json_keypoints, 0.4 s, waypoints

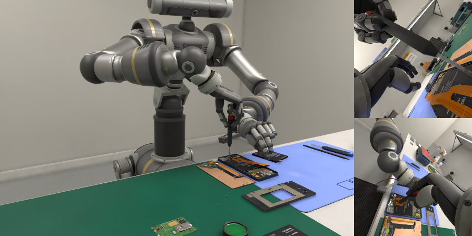R 672 -142 111, 2 8 -100, 32 94 8, 1, tips 13 32 104, 21 45 106, 4 46 105, -9 36 47, -18 35 43. L 780 -107 56, 82 -10 -57, -48 43 -76, 19, tips 13 -24 104, 20 -55 105, 6 -55 105, -8 -34 56, -18 -32 50. Camera 1250 -619 298, -86 46 -23, 48 88 0
{"right": {"points": [669.1, -151.0, 230.7, 668.5, -151.6, 110.2, 675.2, -131.7, 111.9], "thumb": [12.8, 32.1, 103.7], "index": [21.2, 45.3, 105.6], "middle": [4.2, 46.2, 104.8], "ring": [-8.9, 35.9, 47.3], "little": [-18.4, 35.2, 43.0]}, "left": {"points": [682.3, -95.1, 124.0, 770.8, -98.5, 40.7, 789.5, -115.0, 70.3], "thumb": [12.8, -23.6, 104.4], "index": [19.8, -55.3, 105.2], "middle": [5.8, -54.6, 105.5], "ring": [-8.4, -33.7, 55.6], "little": [-18.4, -32.5, 50.5]}}

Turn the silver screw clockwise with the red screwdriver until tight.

{"right": {"points": [666.7, -150.4, 227.6, 665.1, -150.4, 107.2, 676.3, -133.9, 108.8], "thumb": [14.6, 46.1, 98.3], "index": [18.4, 36.8, 102.4], "middle": [4.4, 40.1, 101.8], "ring": [-9.1, 36.1, 47.2], "little": [-18.1, 35.2, 42.9]}, "left": {"points": [682.6, -95.0, 123.9, 771.0, -98.4, 40.5, 789.8, -115.0, 70.2], "thumb": [13.1, -22.8, 104.4], "index": [20.5, -55.2, 105.0], "middle": [5.8, -54.7, 105.4], "ring": [-8.4, -33.8, 55.1], "little": [-18.2, -32.4, 50.5]}}
